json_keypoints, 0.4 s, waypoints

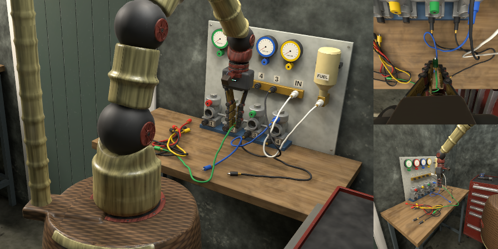R 556 -210 135, 1 0 -100, -34 -94 0, 13. Base. Camera -915 -298 746, 91 15 -39, 18 -98 3
{"arm": {"points": [554.5, -209.1, 255.0, 561.2, -194.0, 135.0, 550.1, -225.2, 135.0]}, "base": [0.0, 0.0, 0.000]}

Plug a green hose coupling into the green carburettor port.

{"arm": {"points": [618.8, -234.8, 251.9, 624.3, -225.6, 131.9, 617.0, -244.7, 131.9]}, "base": [-0.1, 0.1, 0.000]}
